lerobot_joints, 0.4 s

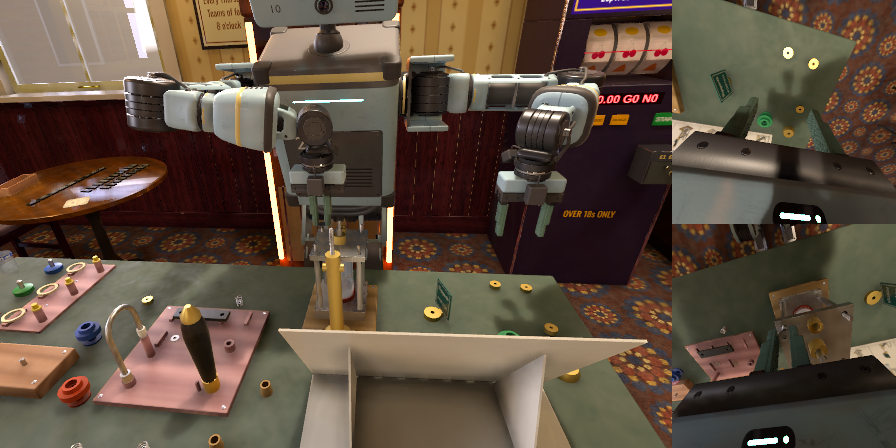R joints 120 14 -99 116 -85 80 -78, 344 2 979, -1 0 -100, 1 100 0, 16. L joints 117 89 -100 126 88 -87 38, 344 420 962, 0 0 -100, 0 100 0, 70. Torso joints 455. Base. Camera 1042 137 1346, -87 -13 -47, -12 99 -5
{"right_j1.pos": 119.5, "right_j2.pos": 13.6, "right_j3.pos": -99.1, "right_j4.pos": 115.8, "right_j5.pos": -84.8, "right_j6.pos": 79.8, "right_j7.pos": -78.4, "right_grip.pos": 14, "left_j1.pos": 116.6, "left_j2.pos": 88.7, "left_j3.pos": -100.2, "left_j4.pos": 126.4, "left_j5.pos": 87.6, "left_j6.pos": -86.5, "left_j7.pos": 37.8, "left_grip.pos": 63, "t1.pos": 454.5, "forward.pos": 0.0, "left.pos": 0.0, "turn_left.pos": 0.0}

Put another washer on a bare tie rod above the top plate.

{"right_j1.pos": 118.8, "right_j2.pos": 13.5, "right_j3.pos": -99.8, "right_j4.pos": 115.6, "right_j5.pos": -85.7, "right_j6.pos": 79.3, "right_j7.pos": -78.4, "right_grip.pos": 0, "left_j1.pos": 116.6, "left_j2.pos": 88.6, "left_j3.pos": -100.2, "left_j4.pos": 126.3, "left_j5.pos": 87.7, "left_j6.pos": -86.5, "left_j7.pos": 37.8, "left_grip.pos": 63, "t1.pos": 454.0, "forward.pos": 0.0, "left.pos": 0.1, "turn_left.pos": 0.0}
